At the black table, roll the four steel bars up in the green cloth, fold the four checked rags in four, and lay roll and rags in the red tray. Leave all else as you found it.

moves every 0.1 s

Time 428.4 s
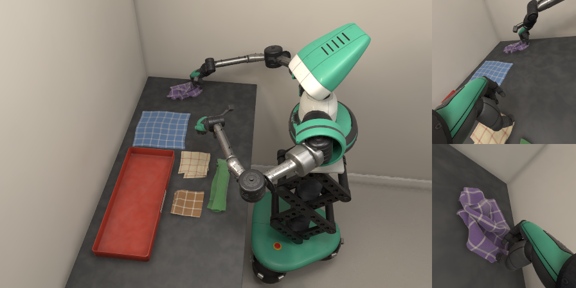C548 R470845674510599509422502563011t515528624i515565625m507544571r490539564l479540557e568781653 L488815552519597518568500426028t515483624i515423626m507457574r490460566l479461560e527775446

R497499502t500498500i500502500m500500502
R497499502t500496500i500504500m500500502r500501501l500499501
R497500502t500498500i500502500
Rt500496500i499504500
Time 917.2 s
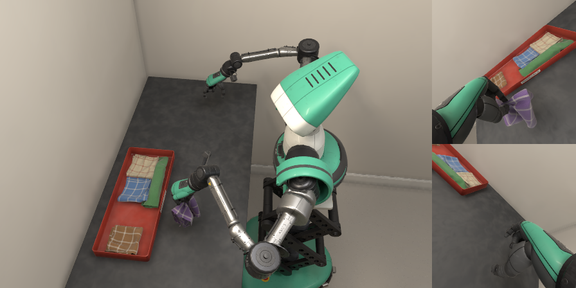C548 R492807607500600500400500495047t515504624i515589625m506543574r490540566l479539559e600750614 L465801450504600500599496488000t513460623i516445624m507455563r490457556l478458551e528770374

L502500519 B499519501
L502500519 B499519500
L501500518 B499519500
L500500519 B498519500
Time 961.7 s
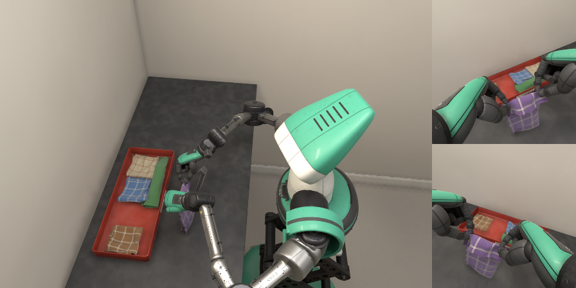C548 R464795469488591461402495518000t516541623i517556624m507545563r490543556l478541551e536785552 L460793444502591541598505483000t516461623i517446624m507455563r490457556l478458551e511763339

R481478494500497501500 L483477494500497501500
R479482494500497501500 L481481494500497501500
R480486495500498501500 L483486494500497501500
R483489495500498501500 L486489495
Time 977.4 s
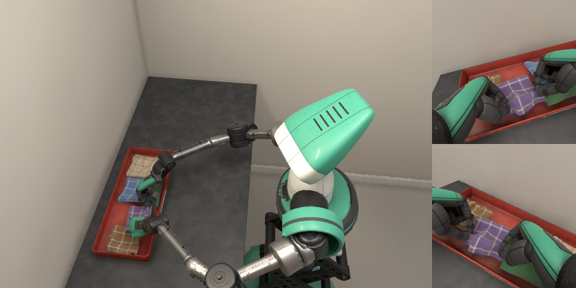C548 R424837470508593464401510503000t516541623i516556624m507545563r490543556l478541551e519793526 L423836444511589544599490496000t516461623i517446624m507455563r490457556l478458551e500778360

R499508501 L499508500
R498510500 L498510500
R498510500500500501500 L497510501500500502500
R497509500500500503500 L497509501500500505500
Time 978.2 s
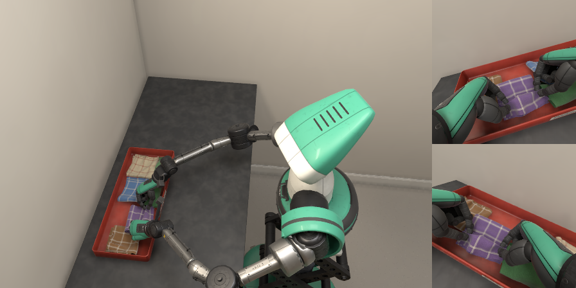C548 R421844470500593464400501504000t516541623i516556624m507545563r490543556l478541551e521795526 L421842445498590544600504496000t516461623i517446624m507455563r490457556l478458551e501782360

R498506500500500505500 L498506500501500508500
R499503500500500504500 L498503500500500506500
hold
R500502500
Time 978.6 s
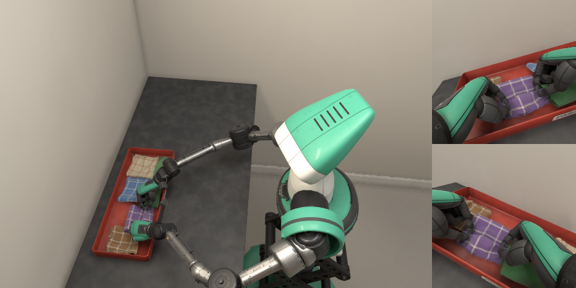C548 R420845470495593464400496504000t516541623i516556624m507545563r490543556l478541551e522797527 L420843445492589544599511496000t516461623i517446625m507455563r490457556l478458551e502784359

hold
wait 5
R498502500500500501500 L498501501500501501500
R497502500500500503500 L497501501500502501500
R496501500500500505500t500506498i501493497m500500502r500499502l501500501 L496501501500502501500t500493498i501507498m500500502r500501502l501501501e498497502
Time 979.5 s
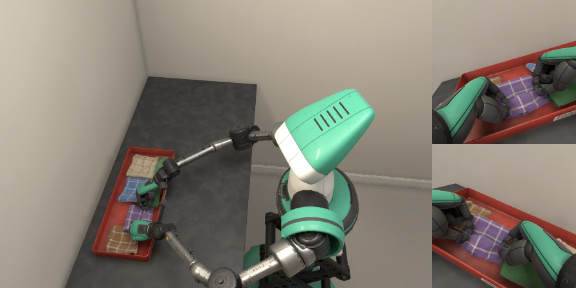C548 R420845470492593464400493504000t516541623i516556624m507545563r490543556l478541551e522797527 L419843445492589544599511495000t516461623i517446625m507455563r490457556l478458551e502785359

R496501500501500505500t499498500i500500499m500499504r500496504l501498503 L495501501500502502500t499500500i500499500m500500504r500501503l501503503e498496502
R496501500501500505500t499491501i499505501m500499509r500498508l501498507 L495501501500503502500t499506501i498493501m500503508r500502508l501502504e499498502
R496501500500500505500i499506501m500499505 L495501501500503502500m499501509r500502507l500501507e499499502
R496500500500500504500t499488501i499508501r500500504 L496500501501505501500t499510501i498489501l500501505
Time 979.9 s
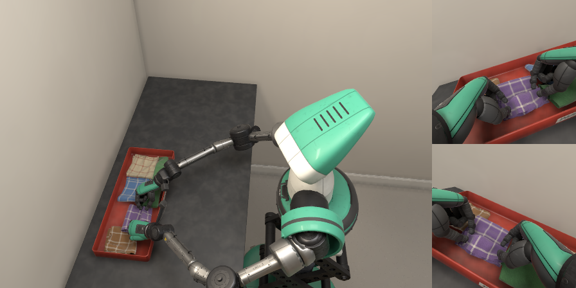C548 R418845470486592465401486504003t516535623i515561625m507544570r490540564l479539558e523798527 L417843445491589545599514491002t515466624i516441625m506457572r490459564l479461557e501783360

R496501500t499490501i499504500m499500502r500500502l500500502 L496500501501506501500t500507501i499493501r500500502
R496501500500500501500t499486501i500505500 L496500501500507501500t500512501i499489500m500500501r500500502l500500501
R497501500500500501500t499489501m500500502r500500501 L496500502500508501500t499507501i499494500
R497501500t499487501i500506500m500500502 L497500502500508500500t499512500i499491499
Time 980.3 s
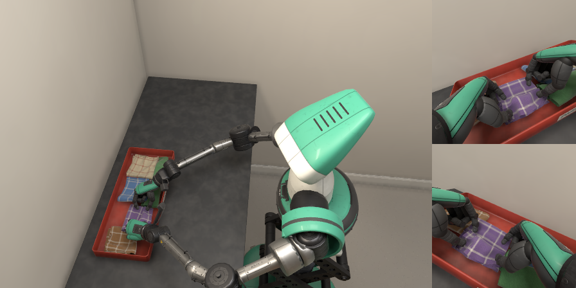C548 R416844470484592465401485504016t516525624i515567625m506544572r490540566l479539559e523798527 L416843446495589546597515481015t516474625i515431625m506456574r490460566l479461559e500781361

R497501500500500501500t498489501m500500502 L496500502500508500500t499509500i500499500
R497501500t498488500i499505500 L497500503500508501500t499512499i501497500
R497501500t498489500i500504500 L496500502500508501500t498510499i500498500
R497502500t498489500i500504500 L496500501500507500500t498509499i500497500
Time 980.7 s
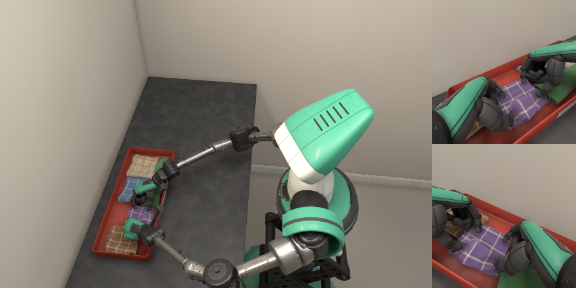C548 R415844470484592464401484504028t516515624i515573625m506544574r490540566l479539559e522798526 L415843447500589546594516471028t516485624i515426625m506457574r490460566l479461559e499779363

R497502500500500499500t498492500 L496500502500507499500e498501509
R497503500500500494500t498495500 L497502502498505495500t499503500
R497505500500500490500t499503500i500497500 L497502501497503492500t499496501i500504500r500500499
R497505500500500489500t500511500i501492499m500500498r500500498l500500498 L497503501496501490500t500489500i501508499m500500498r500500497l500500498
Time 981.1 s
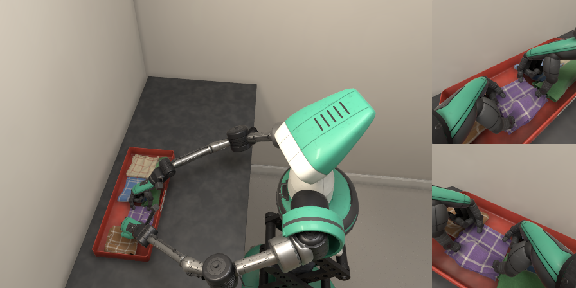C548 R414844470492593464400493504030t516513624i515573625m506544574r490540566l479539559e520796523 L414843447509590544593507465029t515486624i515427625m506457574r490460566l479461559e498780368

R498504501500500491500t500514499i501490498 L497502501497501491500t500488500i501509499r500500498l501500498
R498503500500500495500t499508499i500496499 L497501502498501494500t500493500i500503499
R497502500501500498500t499499500i499505501m500500501r500500501l500500501 L498501501499500498500t500501500i500495500m500500501r500500501l500500501
R497501500t498491501i499513502m500500502r500500502 L498500501t499508501i499488501m500500502r500500502l500500502
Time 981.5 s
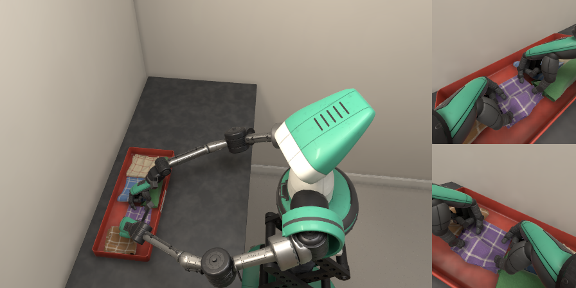C548 R414845470499593464400500504021t516521624i515570625m506544573r490540565l478539558e517794520 L414844448516590541593500464021t516479624i516429625m506457573r490460565l479461558e497781373

R497501500t498495501i499508501l500500502 L498500501t499504501i499493501
R498501500t499490501i500509500m500500501 L497500501t499509500i499492500
R498501500t498495501i499504500 L497501501t500504500i500498500
R498502500t498489500i500510500 Lt500510500i500494500
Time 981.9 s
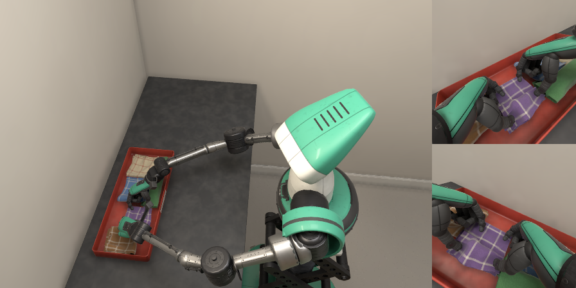C548 R413845470499593464400500504031t516515625i515578625m506544574r490540566l478539560e516793518 L413844448516590541593500464032t515486624i515421625m506457574r490460566l479461559e496781374

R497502500t498494500i500506500 L498501501t499505500i500498500
Rt498489499i500511500 L498500501t499510500i500494500
R498501500t498493500i499507500 L498501501t499506499i500497500
R498501500t499490499i500509499 L498500501t499508499i500495500
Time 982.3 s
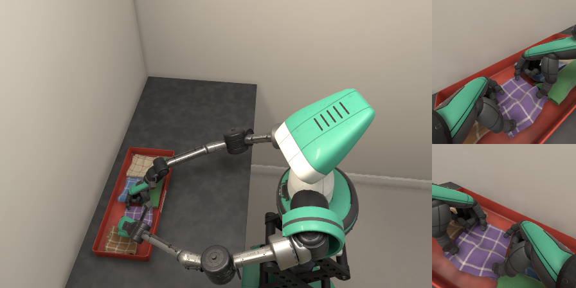C548 R412845470499593464400500504044t515506624i515588625m506544574r490540566l478539560e516793517 L412844448516590541593500464043t515495624i515415625m506457574r490460566l479461559e496781376

R498501500 L498500501
hold
Rt499499500i499499500 Lt500501500
Rt500509501i500490501m500500499r500500499l501500499 Lt500499500
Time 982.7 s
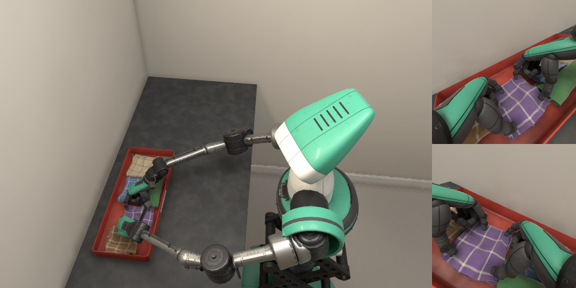C548 R411845470499593464400500504051t515501624i515591625m506544574r490540566l478539560e516793517 L411844449516590541593500464048t515498624i515413625m506457574r490460566l479461559e496781377

Rt500515501i500484501m500500497r500500497l501500497 Lt500498501i500502500
Rt500519500i501483500 Lt500492501i500507500m500500499r500500499l500500499
Rt500513499m500500497r500500497l501500497 Lt500491501i500508500m500500497r500500497l500500497
Rt500510499i501492499m500500497r500500497 Lt500492500
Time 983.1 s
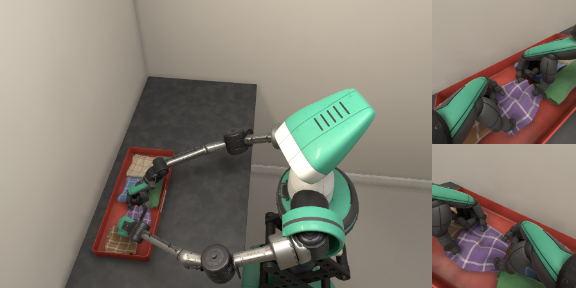C548 R412845470499593464400500504026t516518624i516573625m506544571r490540563l479539557e516792517 L412844449516590541593500464039t515492625i515419625m506457573r490460565l479461558e496781376

R499501500i500495499m500500497r500500497l500500498 Lt500495500i501503500m500500497r500500497l501500497
Rt499504500m500500497r500500497l500500498 Lt500496500i501502500m500500497r500500497l500499498
Rm500500497r500501498l500501498 Li500502500r499499498
Rt499501500i500500501m500500499l500501499
Rm500500501r499501501l500501501 Lm500500501r500500501l500500501
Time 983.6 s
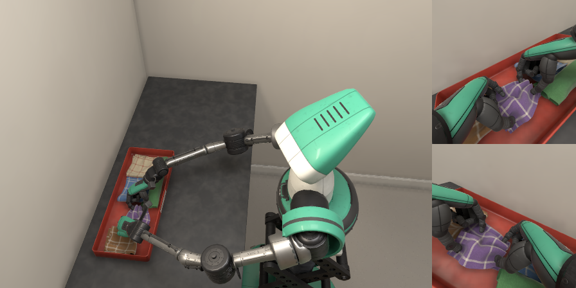C548 R411845470499593464400500504019t516523624i516569625m506544566r490541559l479540554e515792517 L412844449516590541593500464032t516487625i515423625m506457569r490459561l478460555e496781376

Rm500500503r499501502l500500502 Lt499498500i500501500m500500502r500500502l501501502
Rm500500503r500500503l500499502 Lm500500503
Ri499500500m500500503l500499502 Lr500500502
Rr500500502 Li500501500l500500501
Rm500500502r500500502l501500502 Lm500500501
Rm500500502 Lr500500501l500500501
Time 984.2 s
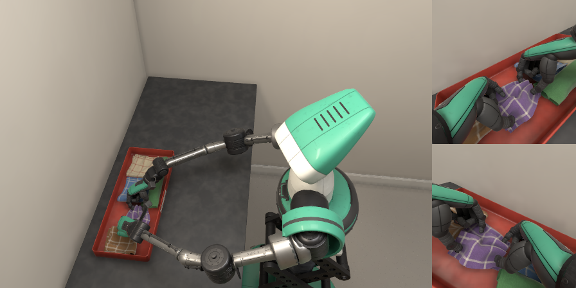C548 R411845470498593464400500504019t516523624i515569625m506543571r490541563l478540557e515792517 L412844449516590541593500464031t516486625i515424625m506457572r490459564l479461557e496781376

Rt499500500
Lm500500501
Rt499499500i500502500m500500501r500500501l500500501 Li500499500l500500501
Rt499497500i500504500m500500502 Lt499500500i500497500m500500501r500500501
Rt499496500i500505500r500500502l500500501 Lt500501500i500495500m500500501l500500501
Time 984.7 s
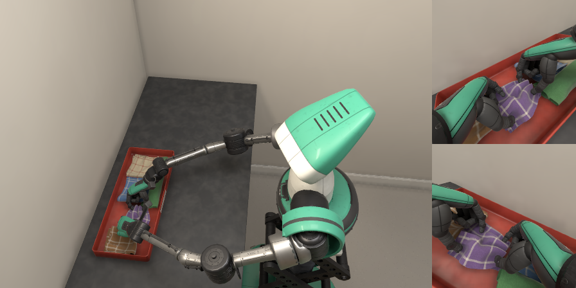C548 R411845470498593464400500504021t516522624i515572625m506543573r490541565l479539559e515792517 L412844449516590541593500464032t516487625i515422625m506457573r490459565l478461559e496781376

Lr500500501
Rt499497501i500503501 Lt499501499
Rt499495501i500505500 Lt499502499i500498500
Rt499495501
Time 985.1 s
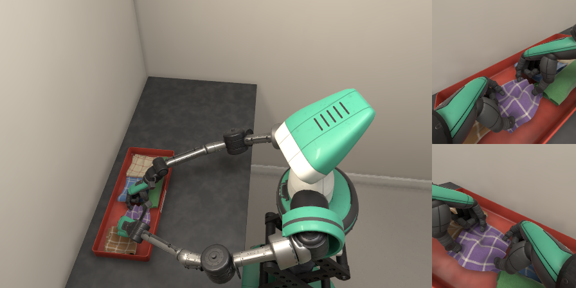C548 R411845470498593464400500504026t516519624i515576626m506543574r490541566l479539559e515792517 L411844449516590541593500464035t516488624i515419625m506457574r490459566l478461559e496781376

Rt498495500 Lt499502500
hold
Rt498494500i500501500 Lt499502500i500499500
hold
